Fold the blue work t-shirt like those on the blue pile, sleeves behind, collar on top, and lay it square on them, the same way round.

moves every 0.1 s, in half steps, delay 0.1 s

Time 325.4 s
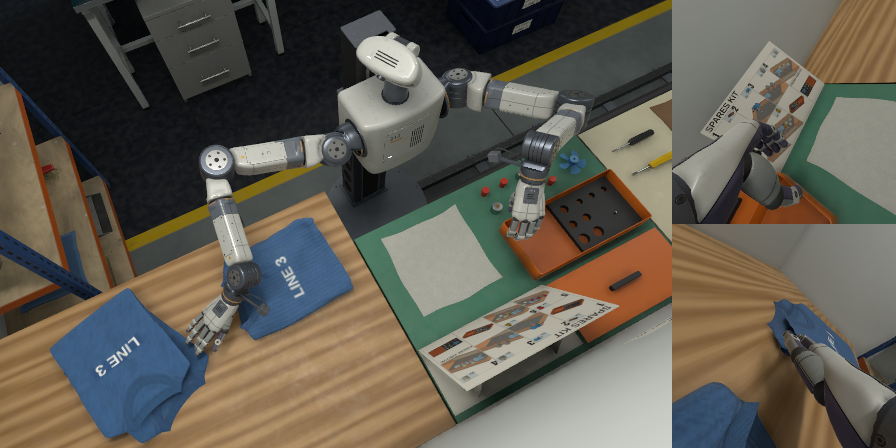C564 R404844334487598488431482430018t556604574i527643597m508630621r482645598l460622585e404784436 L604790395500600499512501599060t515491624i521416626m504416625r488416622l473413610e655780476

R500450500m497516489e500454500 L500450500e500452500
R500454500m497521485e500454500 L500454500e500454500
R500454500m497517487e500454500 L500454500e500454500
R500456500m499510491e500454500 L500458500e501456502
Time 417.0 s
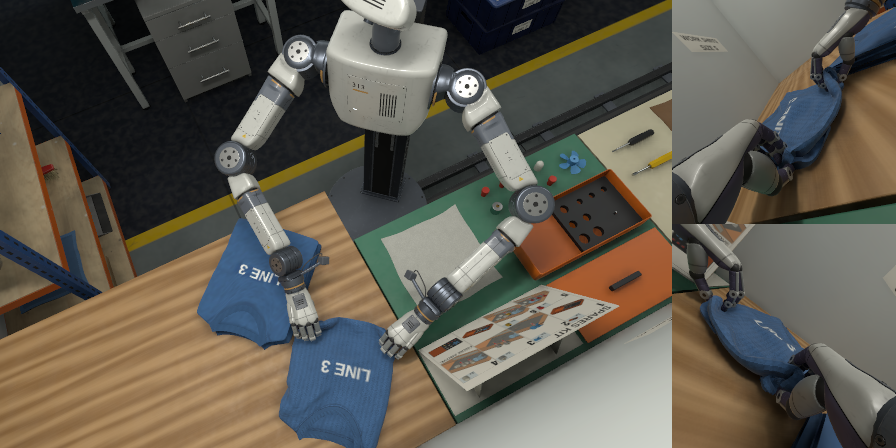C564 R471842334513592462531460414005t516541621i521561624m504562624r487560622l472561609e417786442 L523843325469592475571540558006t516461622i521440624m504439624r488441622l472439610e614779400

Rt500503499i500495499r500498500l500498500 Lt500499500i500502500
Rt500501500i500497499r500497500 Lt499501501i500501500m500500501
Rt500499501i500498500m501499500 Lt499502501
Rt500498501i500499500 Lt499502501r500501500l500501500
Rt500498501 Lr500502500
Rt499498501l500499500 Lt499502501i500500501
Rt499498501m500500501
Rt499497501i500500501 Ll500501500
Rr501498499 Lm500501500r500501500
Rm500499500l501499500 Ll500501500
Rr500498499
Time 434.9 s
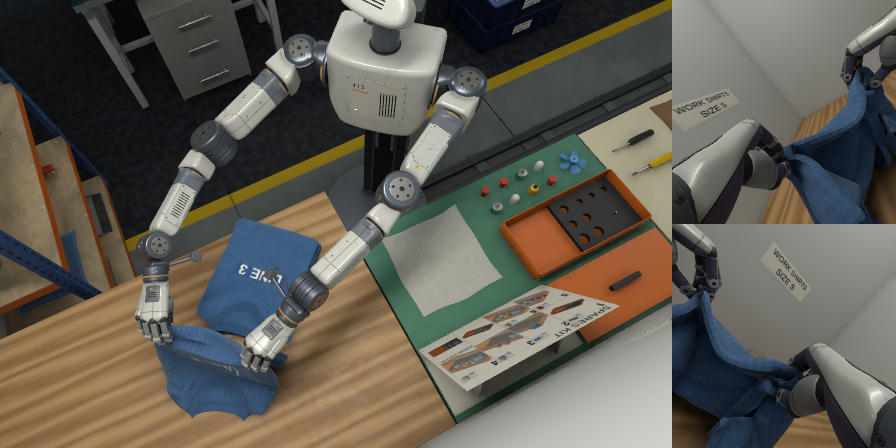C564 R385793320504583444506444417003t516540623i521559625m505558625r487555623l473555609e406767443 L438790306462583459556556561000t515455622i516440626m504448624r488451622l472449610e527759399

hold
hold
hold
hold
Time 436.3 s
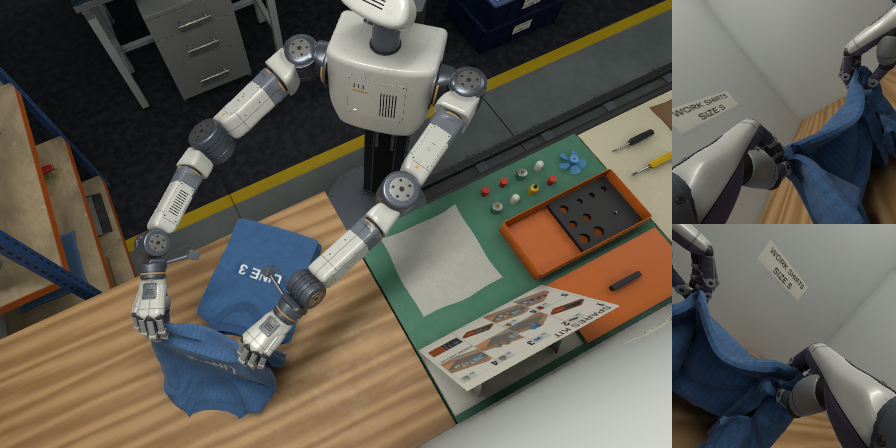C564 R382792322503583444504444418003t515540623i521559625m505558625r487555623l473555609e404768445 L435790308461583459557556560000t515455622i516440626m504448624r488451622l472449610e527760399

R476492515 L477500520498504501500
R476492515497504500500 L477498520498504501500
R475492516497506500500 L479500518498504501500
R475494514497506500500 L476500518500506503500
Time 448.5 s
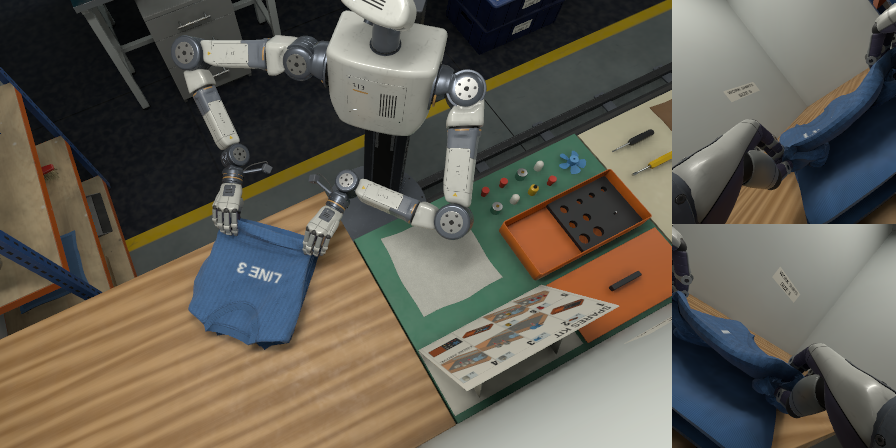C564 R410825405496577436495436424003t515540623i521559625m505558625r487555623l473555609e383762519 L467826390467576445539565566000t516455622i516440626m504448624r488451622l472449610e568796398

L504512505
R500502503503498500500
hold
R500500500
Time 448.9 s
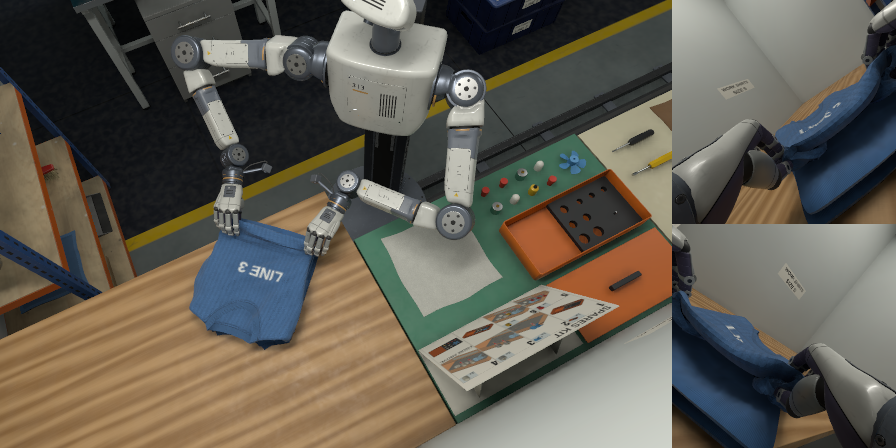C564 R411827406497579439496439421003t515540623i521559625m505558625r487555623l473555609e383761519 L467828391468579447541562567000t516455622i516440626m504448624r488451622l472449610e569797398

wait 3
R500504500503496500500 L502502503503504498500
R500506500507490500500 L502506506506508495500
R500508500510486500500 L502506506508510494500
R500508500511486502500 L500506507510510493500e510484490
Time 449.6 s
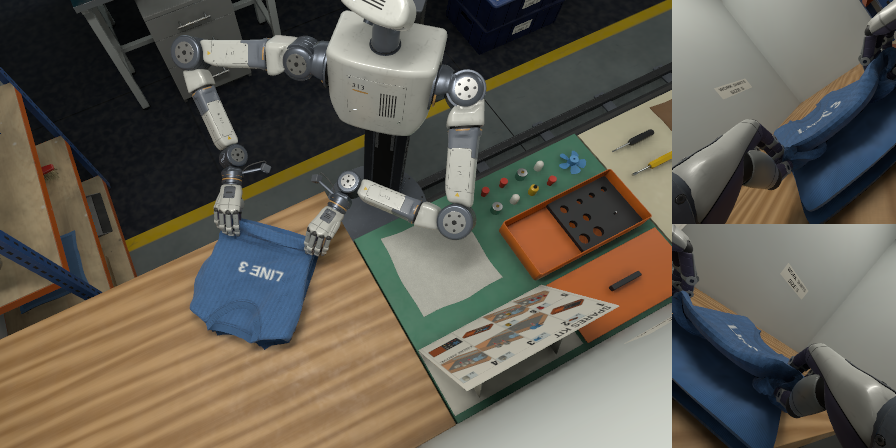C564 R411828406499580440499440420003t515540623i521559625m505558625r487555623l473555609e383761519 L468829391468580450544560567000t516455622i516440626m504448624r488451622l472449610e570796397

R500508500511488502500 L502508509510510493500
R500506500510488500500 L502508509508510494500
R500506500510488500500 L502508509508510494500
R498508501510486500500 L500506507508510494500
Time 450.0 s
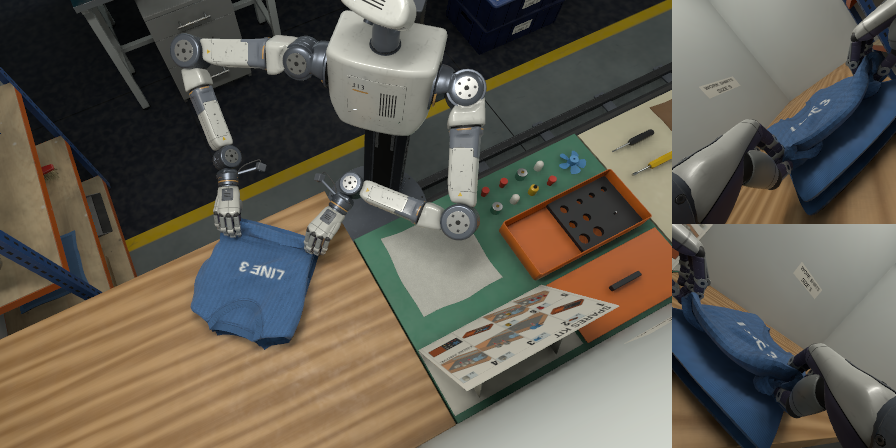C564 R411830407504584446506446416003t516540623i521559625m505558624r487555622l473555609e383760519 L468830393468584457551554567000t516455622i516440626m504448624r488451622l472449610e572794396

R500508500510486500500 L502508509510512493500
R500510500510488500500 L502508509508510494500
R502506499506492501500 L501506504505506496500
L500504503
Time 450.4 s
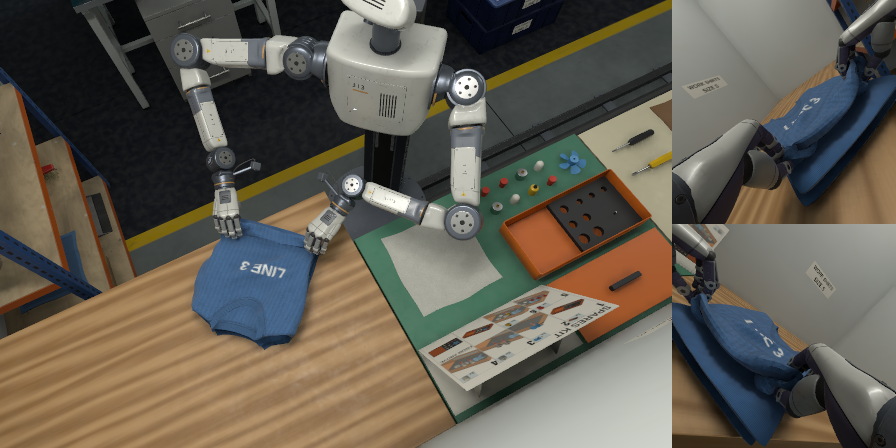C564 R411832407508588453515453413003t516540623i521559625m505558624r487555622l473555609e383760518 L468832395469588464558548566000t517455622i516440626m504448624r488451622l472449610e574792395

Rm500492497
hold
hold
R498502501t503526488 L501502502502500499500t502475487i504521492
R500502503503500500500t502517493i500489496m500496498r500501499l500503500 L502502503503500498500t501484492i504518493m500502498r500497500l500496500
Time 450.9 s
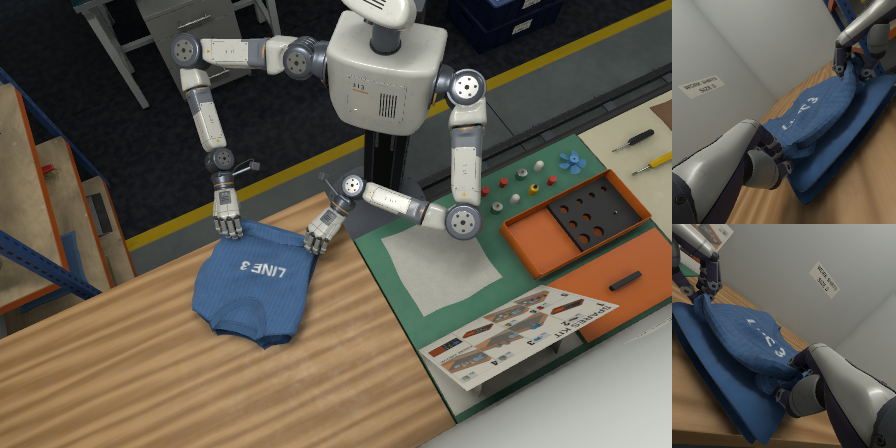C564 R412832407508588454516453413003t516540623i521559625m504558624r487555622l473555609e383760518 L468832395469588464559547566000t517455622i516440626m504448624r488451622l472449610e574792395

R498502504508500501500t500501499i500498499m500502500r500506499l500507500 L502502503506500495500t499503499i503505497m500494500r500493500l498490500
R498500501512500503500t499491501i500504500m500505500r500508499l499509500 L500500503510500493500t497514502i502498499m500489502r500488500l500488500
R498500501512500503500t499490502m500505501r500507500l500507500 L500500503511500492500t496515502i501497499m500489502r500492499l500492500e493482490
R498498501514500502500t499487502i500507501m500507501r500507500l500507500 L500498500510500490500t498515502i501493500m500491501r500492500l501493500
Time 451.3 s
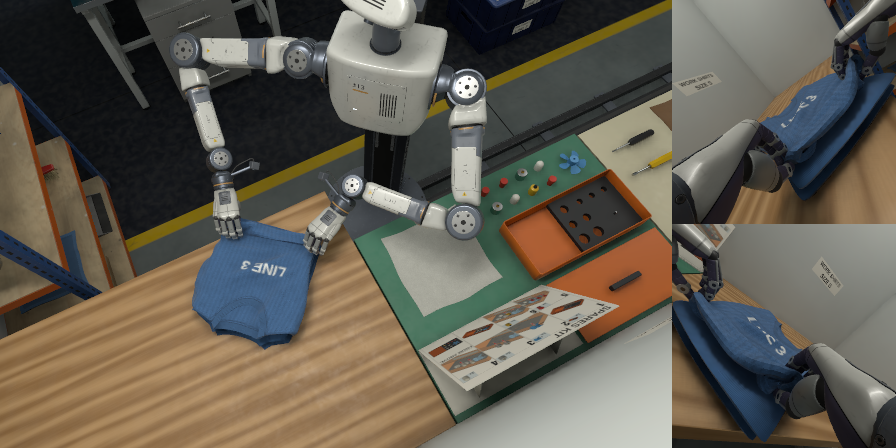C564 R411832407508590458516457411008t516537623i521561625m504560625r487560621l472562609e382759518 L468832396471590468560543567004t517460623i520440625m504442624r488443622l471440610e574791394

R498500504517502502500 L503500500512500489500t499509501r500493500l501494500
R499500506517500502500t499489500i500505500m500505500r500505500l500506500 L504500502512500489500t499510501i500494500m500495500r500492500l500492500
R499502506515500504500t500492500 L504500502512500489500t500509500r500494500
R499502506514498502500t500490500i500505500m500505500r500505500l500505500 L504500505510500490500t500510500i500495500m500494500r500494500l500494500
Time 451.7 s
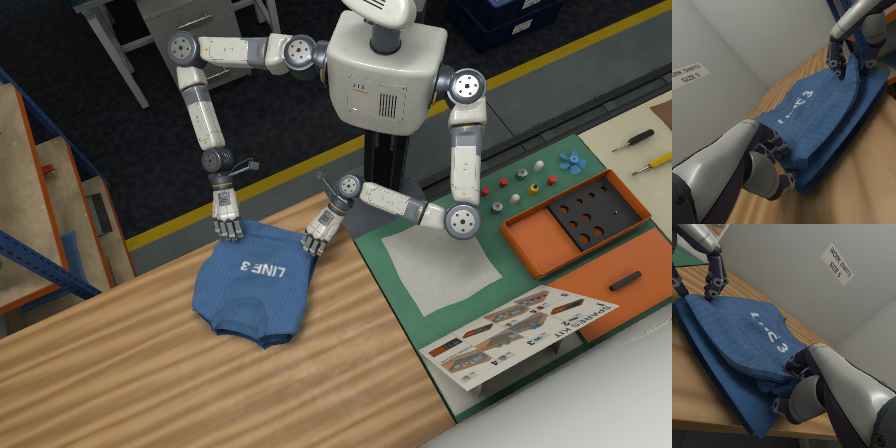C564 R411832408506594467516466407027t515526625i521568626m504567625r487567621l472569609e382756516 L469832397478594475562533571025t515472624i521433625m504433625r488433621l473431610e572787393

R500502507512500503500t500492500 L502498503510500493500t500503500m500496500
R499500508511500502500t500490500i500505500m500506500r500506500l500505500 L504498505508500494500t500503500i500495500m500494500r500495500l500495500
R499500508508500501500t500492500m500504500l500504500 L502500503506500495500t500501500r500496500
R498500507508500501500t500490500i500505500m500505500r500506500l500506500 L504500505505500494500t500504500i500495500m500495500r500494500l500494500
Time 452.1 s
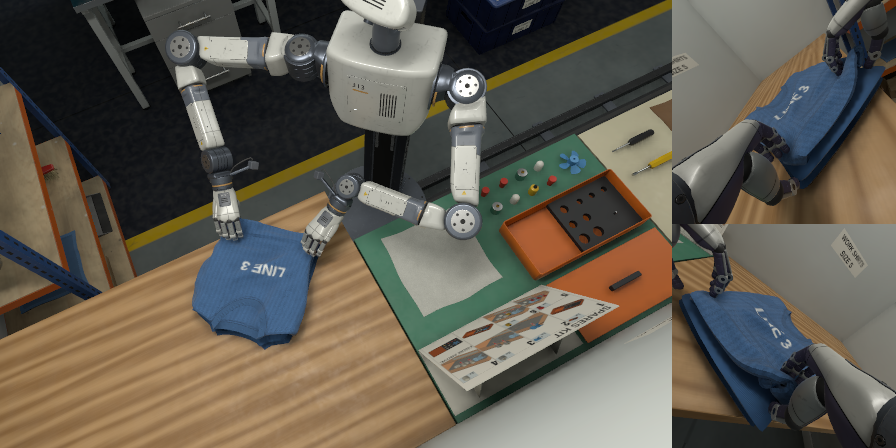C564 R411832410504597475517475405040t515518624i521573626m504573625r487573621l472575609e382754515 L470832398483597481564525572039t515481624i521427625m504427625r487427621l472425610e571786392

R499502506507500502500t500493499 L504500505505500494500
R499502506506500501500 L504498505
Rt500498500 Li500499500m500499500
Rt500500501
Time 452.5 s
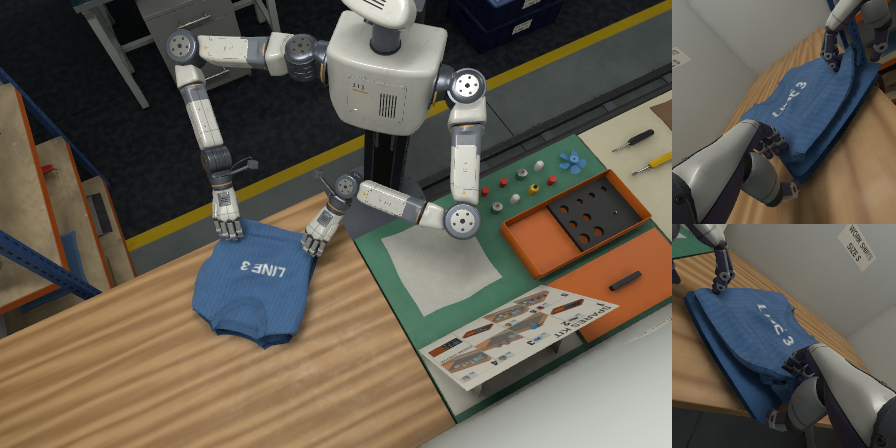C564 R411832411503598480517480404053t515510623i521578626m504578626r487579621l472581609e382754515 L471832399487598485565520573047t515484624i521422625m504422625r487421621l472419610e571785392

Rt501501501
Rt501502501
Rt501503500
Rt501504500
Rt500504500
Rt500503500
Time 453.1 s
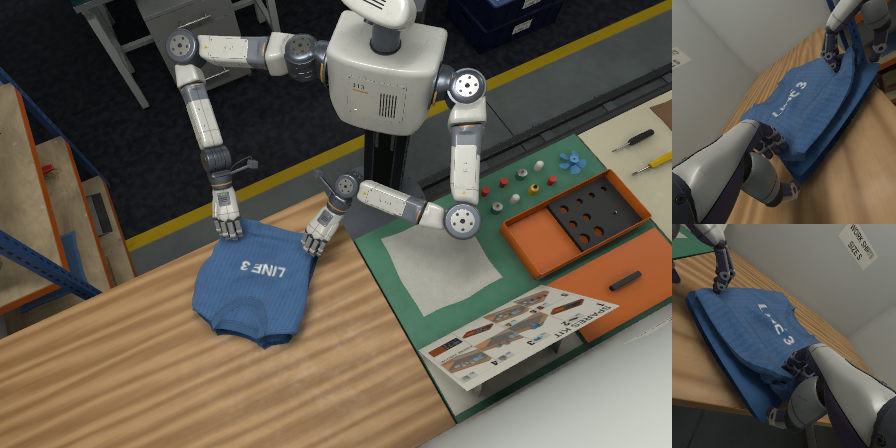C564 R411832412504598480517480404050t515514624i521578626m504578626r487579621l472581609e382754515 L471832399487598485565520573048t515485624i521422625m504422625r487421621l472419610e571785392

Rt500503500
hold
Rt500502500
hold
R500500500t499499500i500502500m500502500r500502500l500502500
R499498506t499497500i500504500m500504500r500503500l500504500
R498494514t499496500m500503500
R497490520
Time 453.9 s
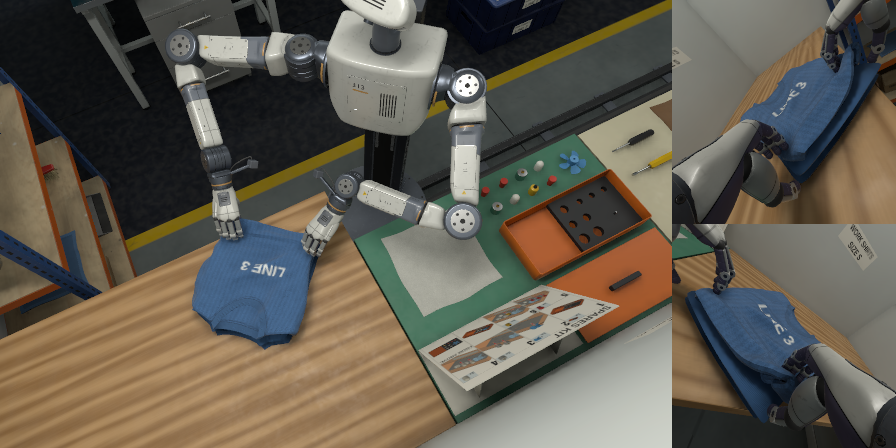C564 R411832412504598480517480404050t515515624i521580626m504580626r487581621l472583609e382754515 L471832399487598485565520573048t515485624i521422625m504422625r487421621l472419610e571785392

R498488521t500498500 L500500500
R500492523i500499500
R498498521
R497502520 L500500500502500499500
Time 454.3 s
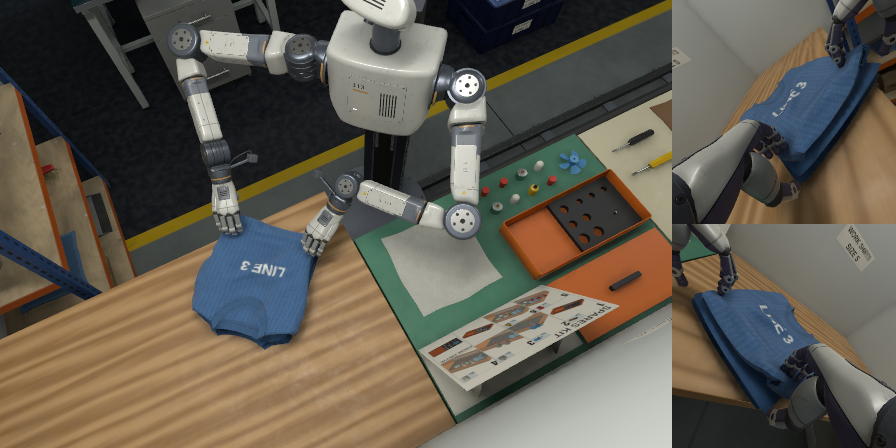C564 R410830416504598480517480404055t515512624i521582626m504582626r487582621l472585609e383753520 L471832399487598485565520573048t515485624i521422625m504422625r487421621l472419610e571785392

R499502518
R500502520 L500500500
R499504518
R499506516
